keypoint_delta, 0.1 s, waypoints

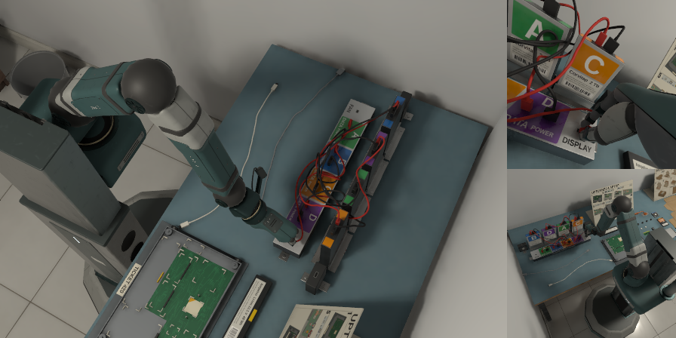R -11 1375 497, 17 98 10, 76 -7 -65, 0, tips 12 36 126, 20 51 126, 6 45 63. Base. Camera 1431, -7 89 45, 100 7 0

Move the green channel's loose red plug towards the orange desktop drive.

R500502501501501500501501500t503517495i499485494m500500500 B500500500
